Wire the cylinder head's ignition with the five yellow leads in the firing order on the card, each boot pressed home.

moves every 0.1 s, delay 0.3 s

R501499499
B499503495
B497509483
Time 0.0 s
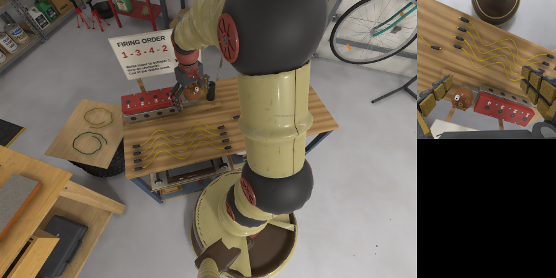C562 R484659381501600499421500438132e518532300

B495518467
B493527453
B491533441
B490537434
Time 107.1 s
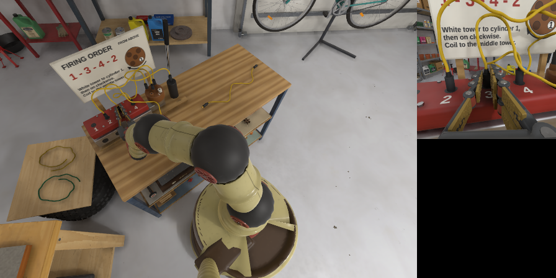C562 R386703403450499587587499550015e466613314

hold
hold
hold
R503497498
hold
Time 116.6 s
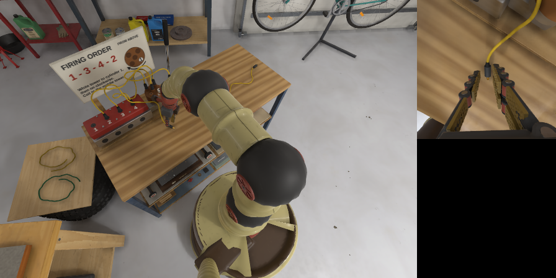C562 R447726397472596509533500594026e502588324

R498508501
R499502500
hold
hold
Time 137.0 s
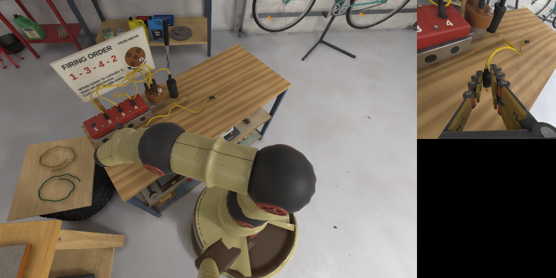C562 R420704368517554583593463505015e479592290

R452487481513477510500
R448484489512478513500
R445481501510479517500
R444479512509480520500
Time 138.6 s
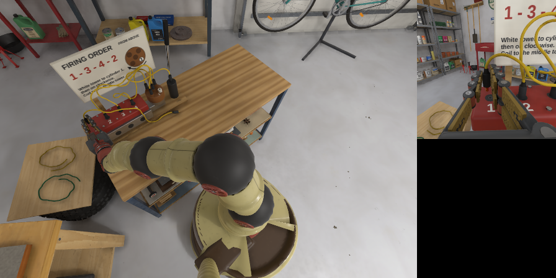C562 R356694380438501579579499562015e465616299

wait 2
R503498501
R504497501
R503497501
hold
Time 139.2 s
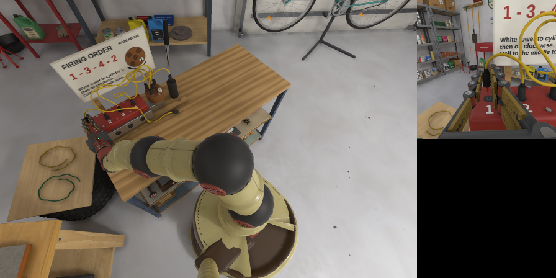C562 R356694380439501579579499561015e465616299

hold
hold
R501502500
R501505500
R502508500
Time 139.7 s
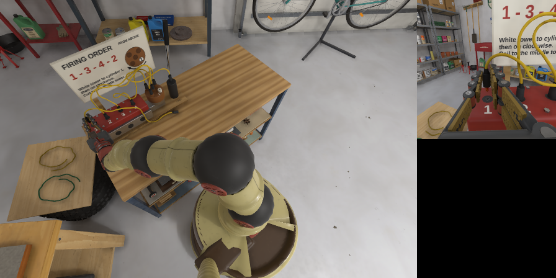C562 R357694381439501579579499561015e466616299

R502509501
R502509501
R502507500
R501504499
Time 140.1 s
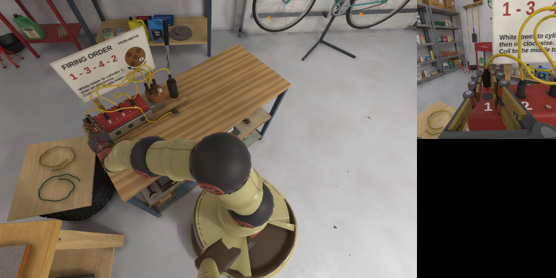C562 R356698381439501579579499561015e464619300

R501503499
R502502500
R502502499
R502500499499500500500
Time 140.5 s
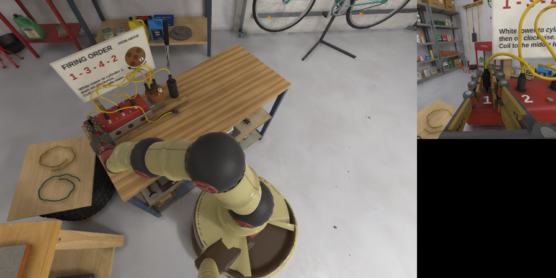C562 R356701381439500579579499561015e463621300

hold
R502501499
R502504499
R502507499
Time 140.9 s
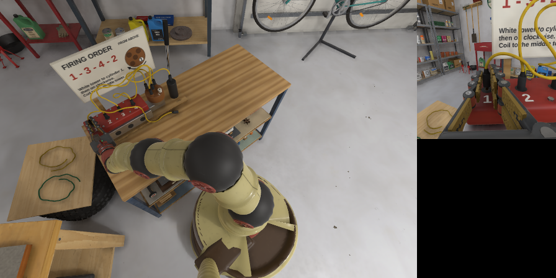C562 R356701381439500579579499561015e463622300

R502511499
R502512499
R502514498
R503516498
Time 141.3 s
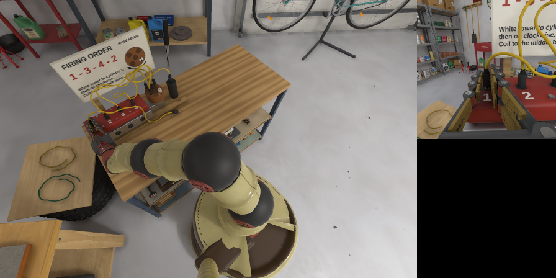C562 R356703382439499579579499561015e461623301

R504513496
R505512496
R504507496
R503502497
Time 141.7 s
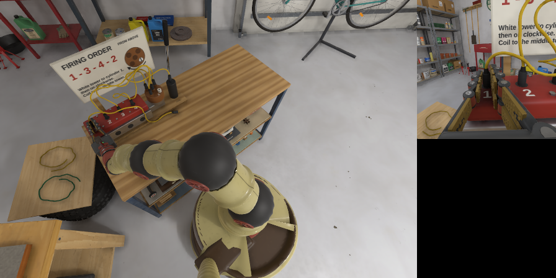C562 R355704382439498579579499561015e460626302

R503499498
R503497498
hold
hold
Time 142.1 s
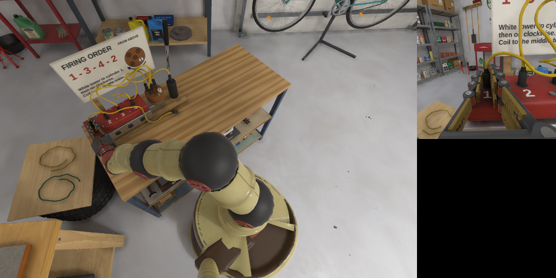C562 R356704381439500579579499561015e462624301

hold
R503497498500500500511
Re493496503
Re493495503
hold
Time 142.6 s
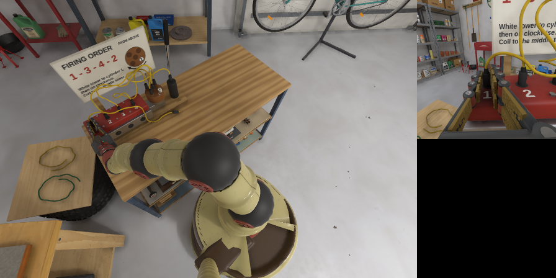C562 R357703381439501579579499561015e463623300

hold
hold
hold
hold
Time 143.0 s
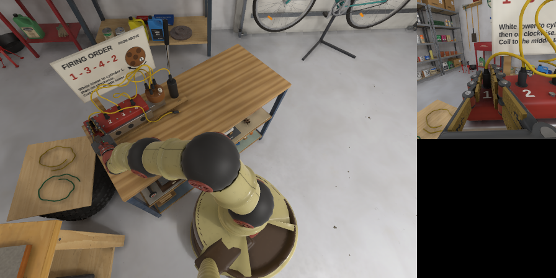C562 R357703381439501579579499561026e461622301

R504497497
R510495490
R517492486496501503500
R524490486490505507500
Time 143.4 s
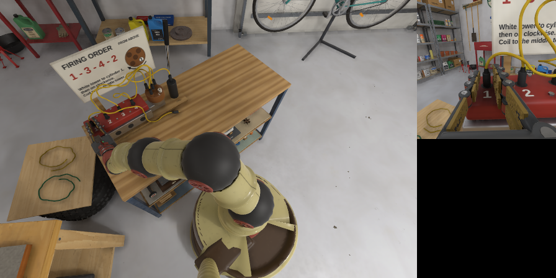C562 R357703380439501579579499561026e462621301

R528489490485509510500
R529488494483512513500
R528487499482514516500
R528488503483516517500
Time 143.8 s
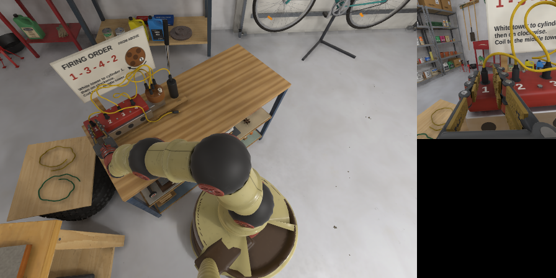C562 R366700375444506582582513555026e466613296

R527488505484516518500
R526489507485516519500
R526488508485517519500
R526488508486517519500
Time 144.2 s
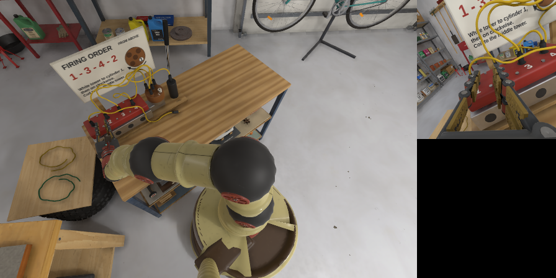C562 R376696375457515589585541534026e470605293

R525488508487518519500
R524488508488518520500
R523488508489518520500
R524489507489518520500
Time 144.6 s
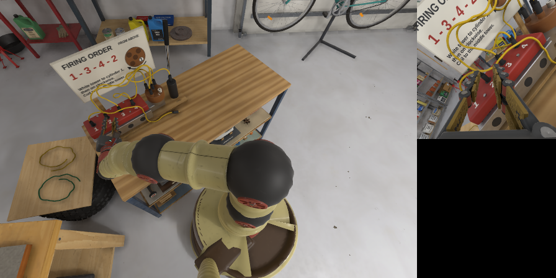C562 R388692379476526594571571499026e474598292

R524489507489518520500
R524489507490518520500
R523491508491519520500
R522492509491519520500
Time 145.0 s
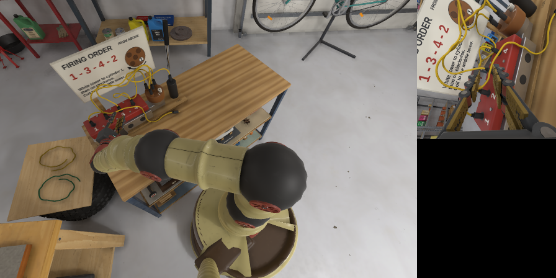C562 R397688382491536593543586472026e478593292

R522493509491519519500
R523495509492520519500
R522497510492520519500
R521498510493520519500
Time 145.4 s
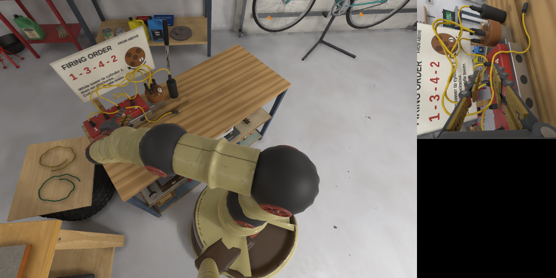C562 R407685385503547588507588453026e482589293

R521499511493520518500
R521502510493521518500
R519503511494521518500
R518504511494521517500
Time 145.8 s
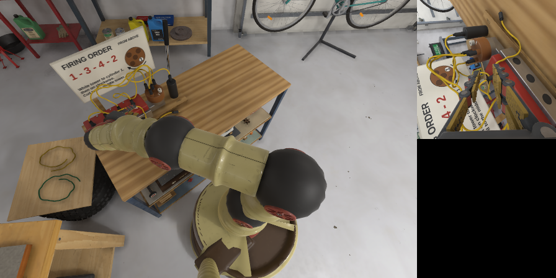C562 R415685389514558580468579448026e485586296

R518506512494521517500
R518507512495521517500
R517507511495522517500
R516506511495522516500
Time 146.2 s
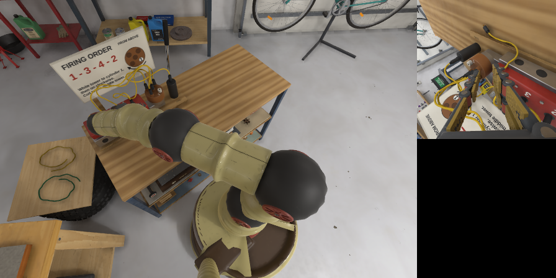C562 R422687393520568570437564456026e486586300

R516507511495522516500
R516508512496523516500
R516508512496523516500
R516508511496523515500
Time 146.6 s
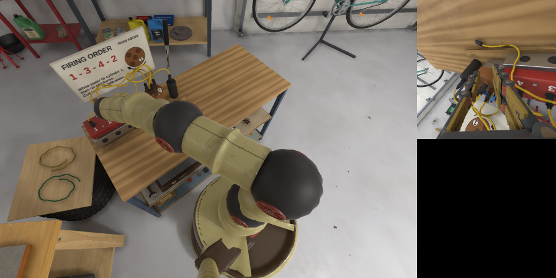C562 R429692399523580556410540481026e487586305

R516507511496523515500
R516508511496523515500
R516508512496523514500
R516507512496524514500
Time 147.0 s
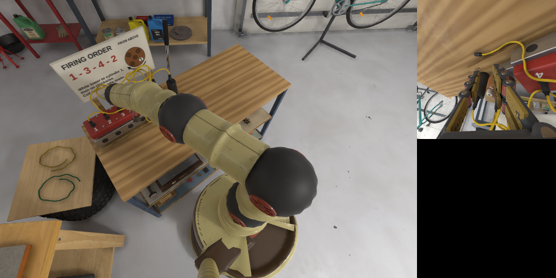C562 R435696404521588543402518513026e489587310

R515507511496524514500
R515507511496524513500
R516508511496524513500
R516508511496524513500
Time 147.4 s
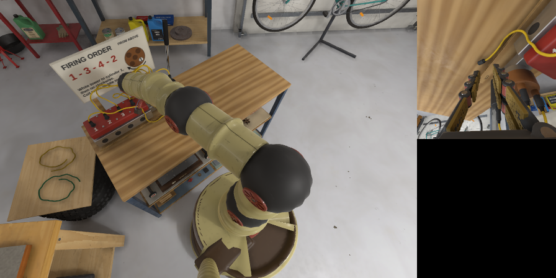C562 R442700409516594531411499546026e492588316

R515507512496524513500
R515507512496524513500
R515507511495525512500
R515507511495525512500
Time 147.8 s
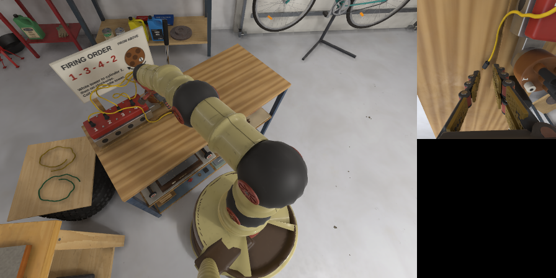C562 R447704413507598521435488575026e496589322

R515507511496524511500
R514507510496522510500
R510504508496517509500
R507503505497511506500
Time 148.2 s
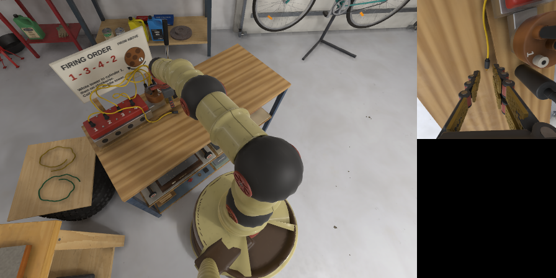C562 R453708418497599514465486593026e500591327

R505501502499506503500
hold
R500498499501501500500
R500498499
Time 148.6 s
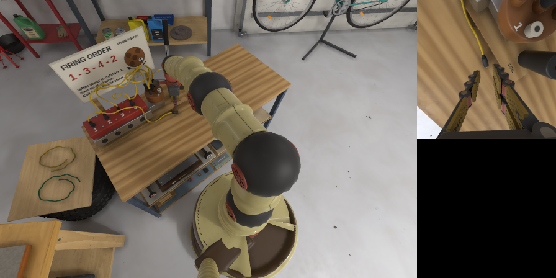C562 R456710421489599510489489599026e503592329

Re495496508
hold
hold
hold
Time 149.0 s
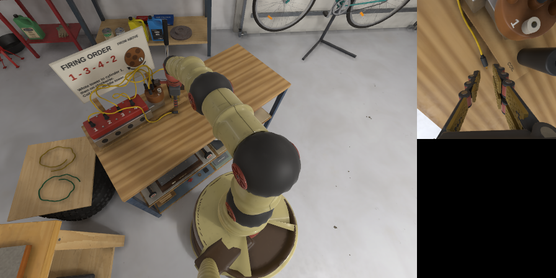C562 R457710421489599511490488599026e503591330

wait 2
R500498497
hold
R500498498e496500506
Re497501505
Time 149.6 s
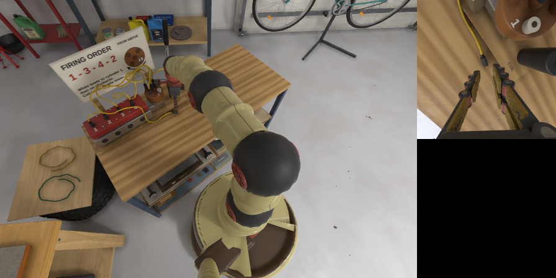C562 R457710421489599511490488599026e503591330

hold
R500499500500499500500
R499504500499497501500
R498511500499494503500
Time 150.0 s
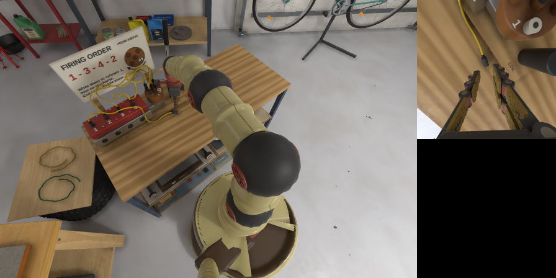C562 R456711421489599511490488599026e503590330

R496521500498489505500
R495529501497486507500
R494532501497485508500
R494531500498485508500
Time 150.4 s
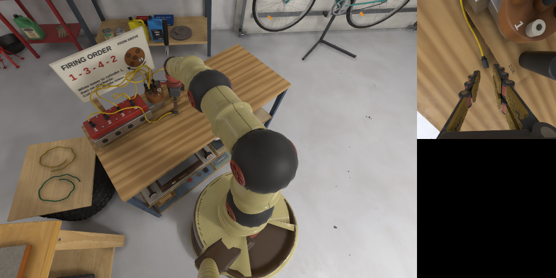C562 R455714421486599509484489598026e502594333

R494525500499490505500
R495519499
R496513498
R498507498
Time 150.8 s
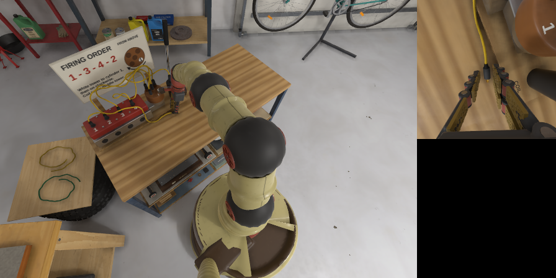C562 R452728421475597500464491593026e502604340

R499502499
hold
R500499500500500501474
hold
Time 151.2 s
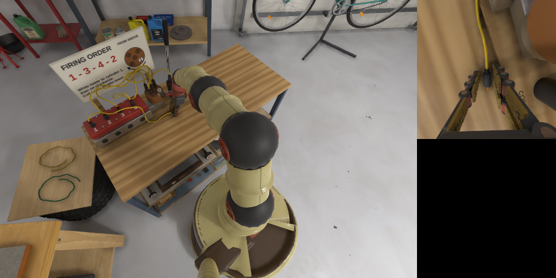C562 R451734421474597499463491592026e501607342

hold
hold
hold
hold
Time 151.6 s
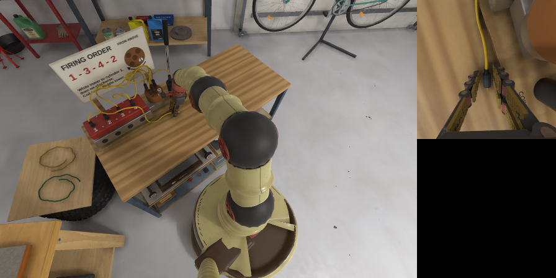C562 R451734421473596499463491592025e501607342

R501498498
hold
hold
R500494499
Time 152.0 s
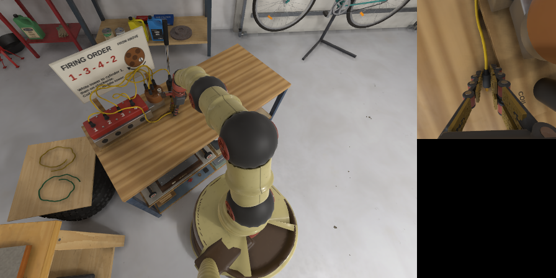C562 R451734421473596499463490592015e502607342

R500490499
R500485499
R501484499
R501485499
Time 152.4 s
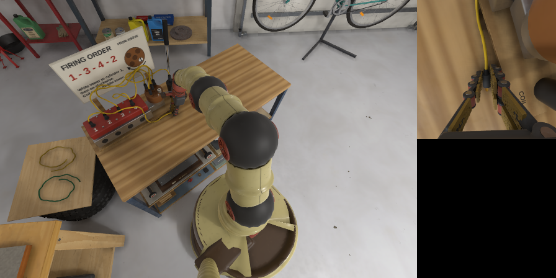C562 R451733421473596499463490592015e502606341

R500488499
R500493499
hold
hold
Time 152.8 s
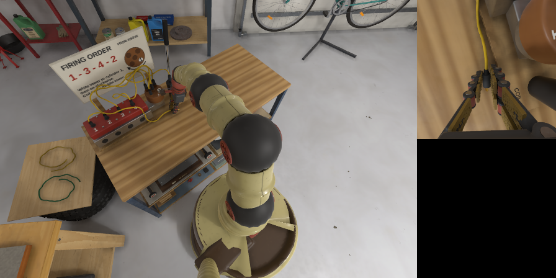C562 R451727421473596500463490592015e502602340

hold
hold
R501492498500501502500e501502500
R501485497498503505500e506499499
R501479496495507512500e511497499
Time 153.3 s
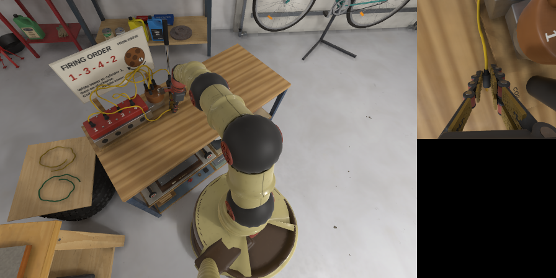C562 R451727421473596499463491592015e502602340

R501475496493511518500e518498500
R501473497492513523500
R501471497492514525500
R500470497494514525500
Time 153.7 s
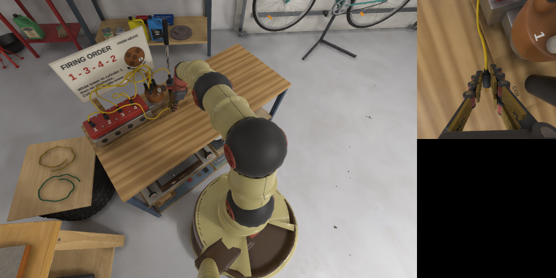C562 R451719420458591497474491596015e508599338

R500470497495515525500
R500469497496517524500
R499468497497518524500
R498467497499519523500
